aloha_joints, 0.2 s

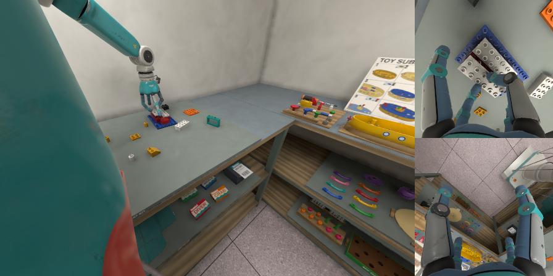R joints 77 75 -55 98 -81 103 133, 456 -360 351, 0 0 -100, 1 100 0, 126, tips 0 -73 123, 72 0 123, 0 72 123, -72 0 123. L joints 41 93 -83 68 -64 52 -27, 317 709 73, 1 1 -100, 100 -6 1, 18, tips 0 15 123, 76 0 121, 0 -16 123, -81 0 120. Torso joints 516. Base. Head 52 34. Camera 131 69 328, 51 65 -57, 78 -62 0
[0.718, 1.617, -1.449, 1.185, -1.112, 0.904, -0.476, 0.15, 0.000, 0.015, 0.123, 0.076, 0.000, 0.121, 0.000, -0.016, 0.123, -0.081, 0.000, 0.120, 1.336, 1.303, -0.956, 1.713, -1.408, 1.802, 2.313, 1.00, 0.000, -0.073, 0.123, 0.072, 0.000, 0.123, 0.000, 0.072, 0.123, -0.072, 0.000, 0.123, 0.516, 0.000, 0.000, 0.000, 0.901, 0.602]

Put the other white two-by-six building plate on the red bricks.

[0.721, 1.597, -1.451, 1.161, -1.119, 0.916, -0.480, 0.03, 0.000, 0.009, 0.120, 0.076, 0.000, 0.121, 0.000, -0.005, 0.118, -0.085, 0.000, 0.117, 1.336, 1.302, -0.956, 1.712, -1.408, 1.803, 2.312, 1.00, 0.000, -0.073, 0.123, 0.072, 0.000, 0.123, 0.000, 0.072, 0.123, -0.072, 0.000, 0.123, 0.516, 0.000, 0.000, 0.000, 0.899, 0.602]
